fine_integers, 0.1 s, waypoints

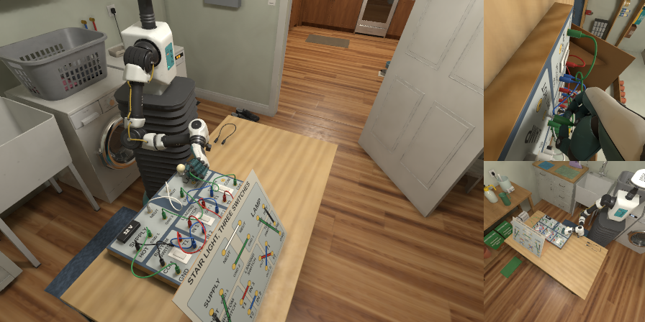R 318 -538 75, -41 -78 -47, 86 -51 9, 0, tips 17 35 106, 19 56 108, 7 45 62, -10 43 55, -22 42 51. Base. Camera 619 -1214 830, -11 73 -67, 99 17 3
31782,-53847,7485,20180,10832,-11401,39,1705,3516,10586,1851,5626,10793,658,4484,6211,-1036,4307,5548,-2192,4175,5064,0,0,0

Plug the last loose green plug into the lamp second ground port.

31618,-54078,7285,20190,10908,-11444,65,1805,4266,10286,1951,4826,10393,658,4358,6364,-1060,4274,5540,-2117,4056,5070,-23,-12,4
